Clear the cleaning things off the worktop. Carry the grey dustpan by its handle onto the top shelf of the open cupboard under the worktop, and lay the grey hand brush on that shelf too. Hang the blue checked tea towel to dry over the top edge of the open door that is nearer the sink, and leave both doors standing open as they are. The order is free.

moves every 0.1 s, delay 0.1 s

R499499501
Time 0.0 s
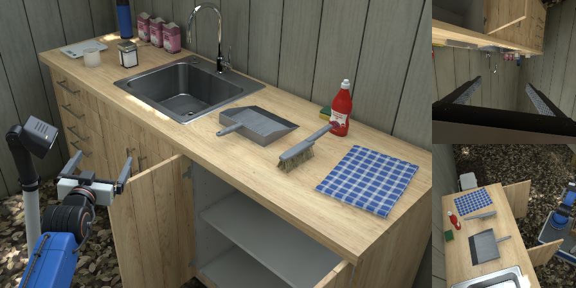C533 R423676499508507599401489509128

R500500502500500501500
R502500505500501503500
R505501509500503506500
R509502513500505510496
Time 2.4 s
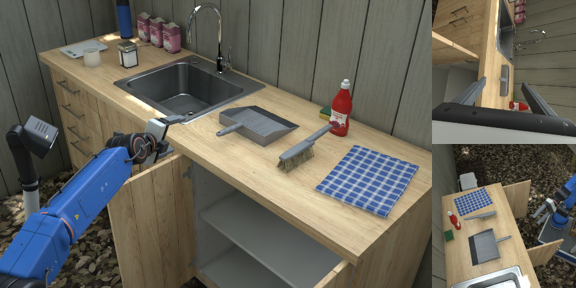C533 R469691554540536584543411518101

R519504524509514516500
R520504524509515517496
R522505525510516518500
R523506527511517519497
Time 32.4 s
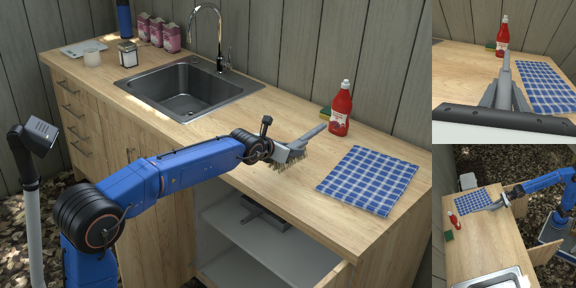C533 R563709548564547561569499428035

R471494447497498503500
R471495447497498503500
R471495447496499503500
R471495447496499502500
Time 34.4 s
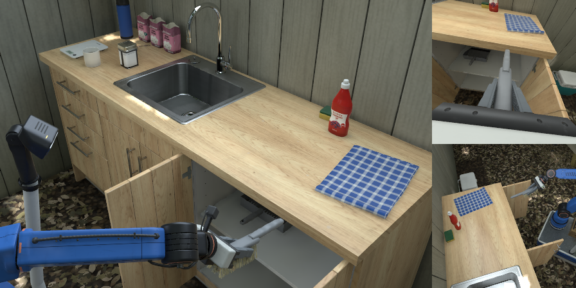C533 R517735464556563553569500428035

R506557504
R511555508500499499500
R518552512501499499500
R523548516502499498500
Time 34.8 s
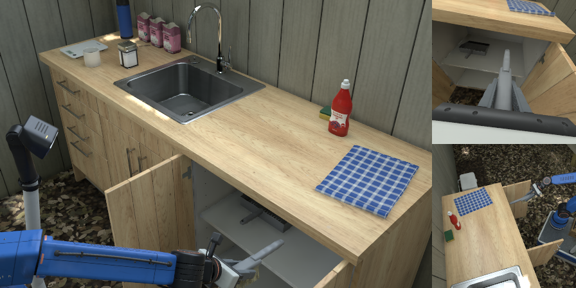C533 R522758466556563554570500428035

R530543522502499498500
R535538525503499497500
R539533527503499497500
R541529528503499496500
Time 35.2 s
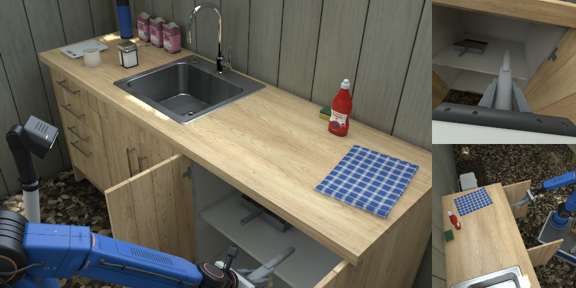C533 R533773474557560556570500429035

R543527529503499496500
R543527530504499496500
R543526530504499496500
R543525530504499496500
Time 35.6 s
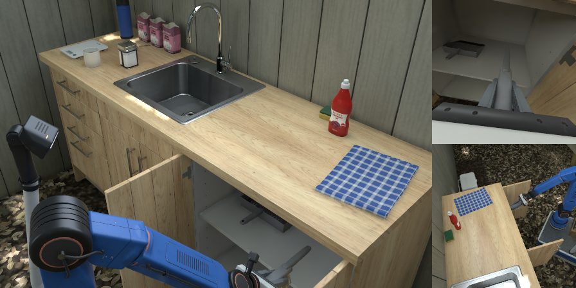C533 R552787486559554560571500430035

R543525530504499496500
R543525530504499496500
R542523530504499496500
R542521530504499497500
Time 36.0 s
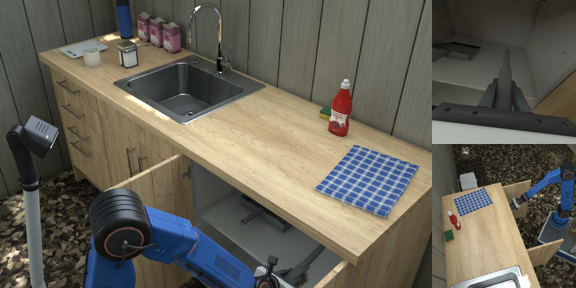C533 R569799498560549563572500431035

R542519530503500497500
R541519530503500497500
R540517531503499497500
R540515531
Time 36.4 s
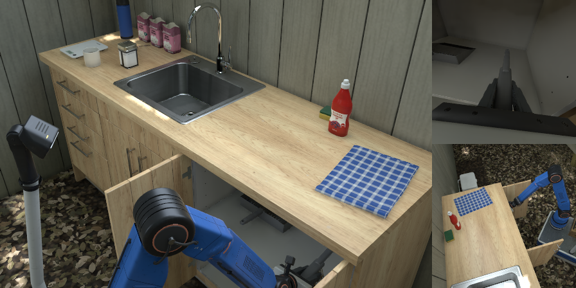C533 R586808509561546564573500431035

R540512531502499498500
R538510530
R533508527501499499500
R527505523501499499500
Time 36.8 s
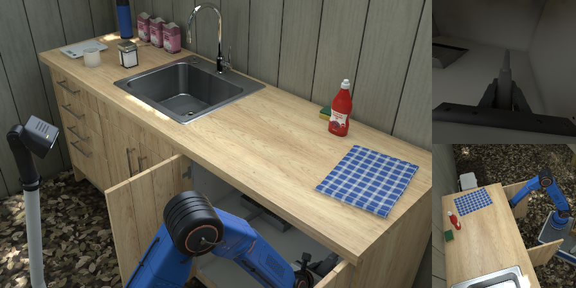C533 R600815521561545566573500432035

R519501516
R512499511
R506497505
hold
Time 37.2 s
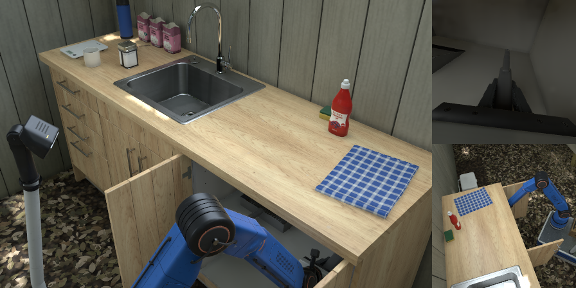C533 R606816526561544566574500432035

hold
hold
hold
hold
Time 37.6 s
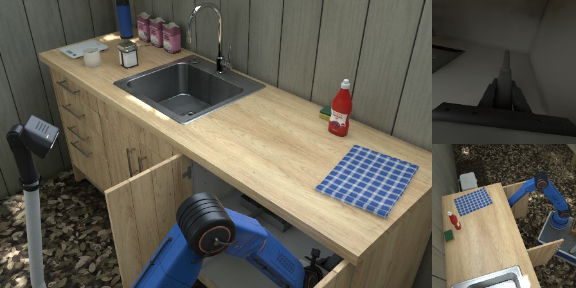C533 R606816526561544566574500432035

hold
R500496500
hold
hold
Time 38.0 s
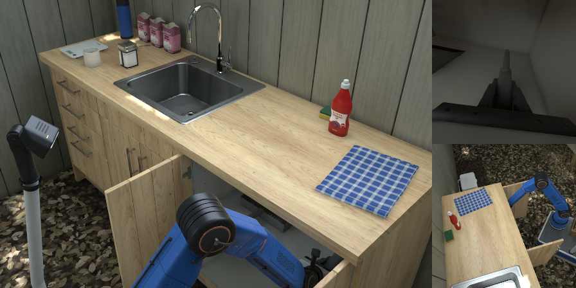C533 R607816526561544566574500432035

hold
R499499500
R499501500
R500503500
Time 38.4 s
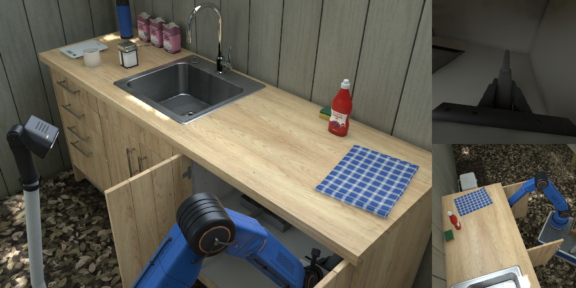C533 R607816526561544566574500432035

R500504499
R500504499
R499504500
R499504500
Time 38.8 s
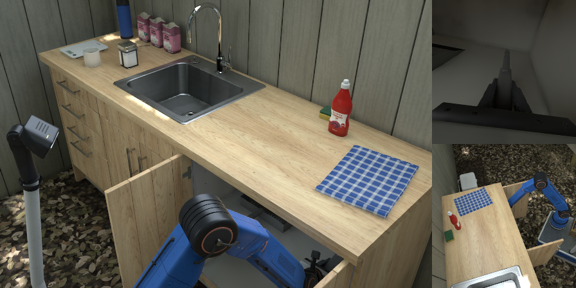C533 R607819526561544566574500432035

R499504500
R499497500
hold
hold
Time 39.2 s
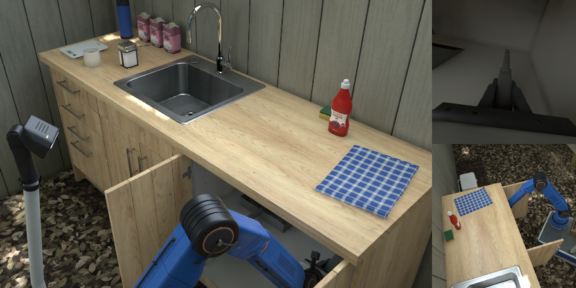C533 R607819526561544566574500432035

hold
hold
hold
R500498499500500500536
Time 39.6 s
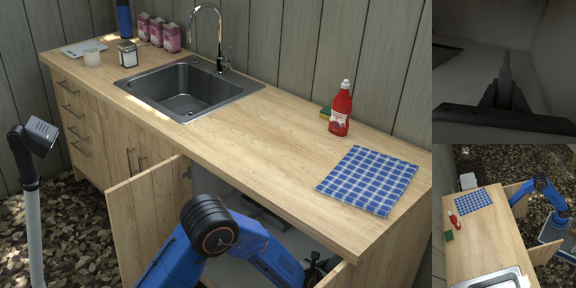C533 R607819526561544566574500432035

hold
hold
R499498500
hold
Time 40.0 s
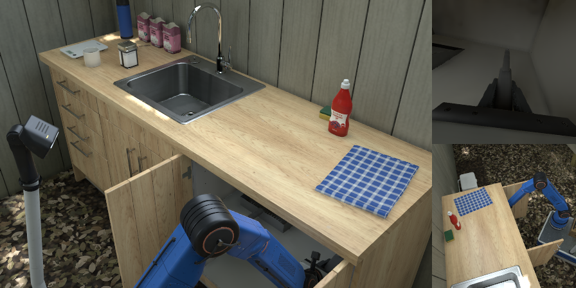C533 R607819526561544566574500432056

hold
R499498499
R497496497
R494494494
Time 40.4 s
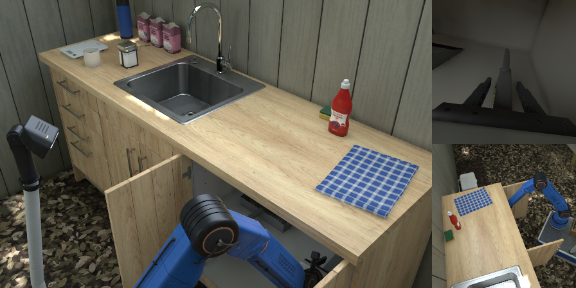C533 R606819525561544566574500432071

R488490488
R482486481
R476479473
R470475468499500501500
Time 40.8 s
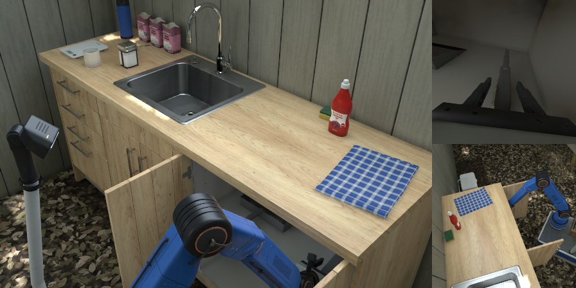C533 R600814518561543566574500432071

R467471466497501502500
R465467465496501503500
R465464466496502505500
R465463467495503506500
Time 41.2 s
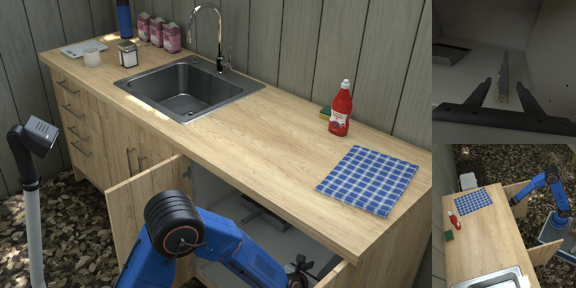C533 R586802505560548564573500431071

R466462468494503506500
R466462468493503506500
R469463470493504506500
R471465473494504506500
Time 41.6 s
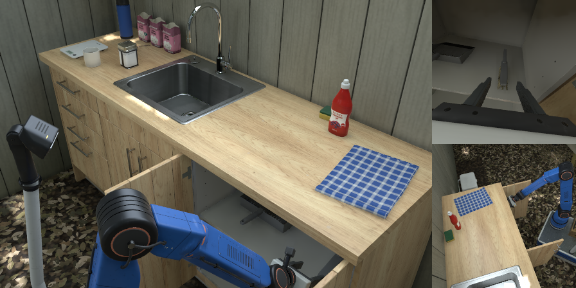C533 R573788492559558557569500428071

R476468477495504506500
R480470480496504505500
R483471484497505504500
R484472485497505504500
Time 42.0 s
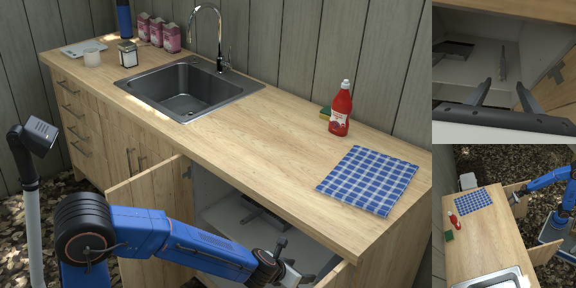C533 R565776484558564550565501424071

R485472486497506504500
R487471487498506505497
R488469488499507505500
R488467488499508505500
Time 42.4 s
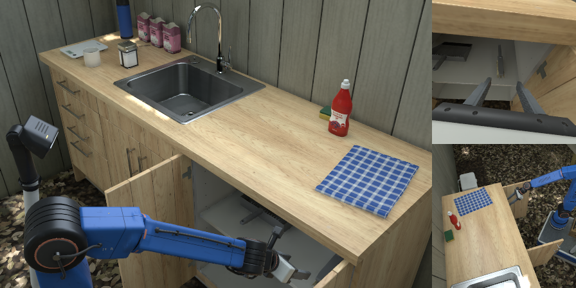C533 R559765479557569544559503419071

R489464489498510504500
R490460490499511505500
R492455491499514505496
R494451491500516506493
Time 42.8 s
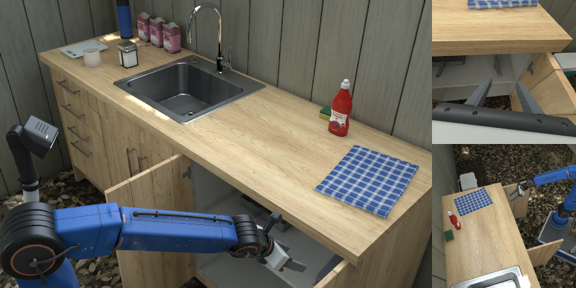C533 R556750475559574534546505411064

R496447493501518505500
R499447495501520505500
R502448498501520505500
R505451501502520506495
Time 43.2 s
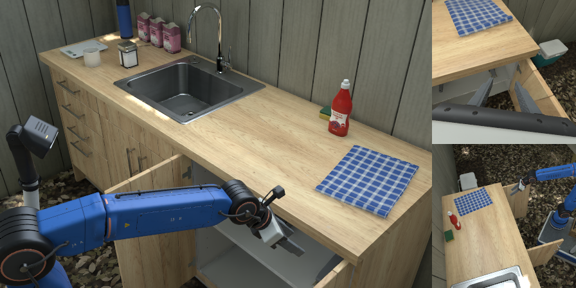C533 R555730472560578519521508402061

R508455504502520505500
R512460507502520505500
R517466510501520505500
R520471513502520506500
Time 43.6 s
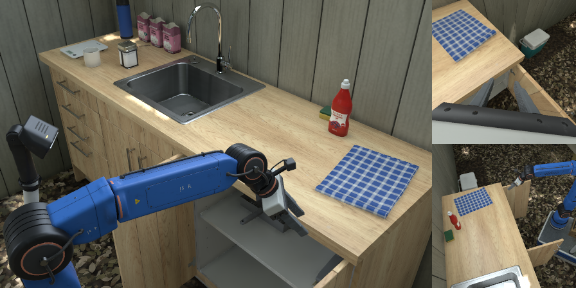C533 R559715474558581507496511401056

R525478518502520506500
R530485522502520505500
R537493527501519505500
R540498530501519505500
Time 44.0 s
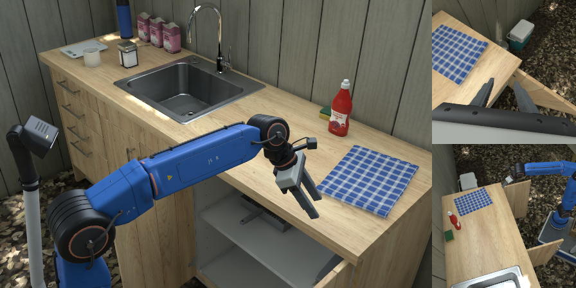C533 R571707482550586492465512407056

R542505532501517505500
R541508532501515504500
R539513531501512503500
R536516531501509502500
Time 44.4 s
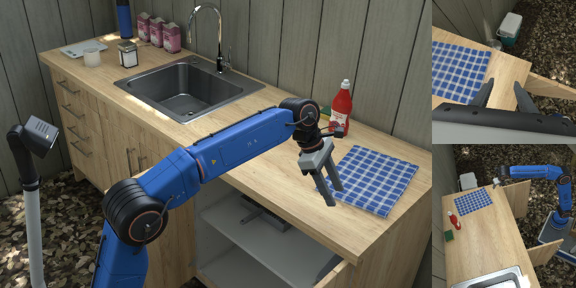C533 R588710495541589483445510417056

R533519529501505501500
R531520527500503501500
R526519524
R522518521
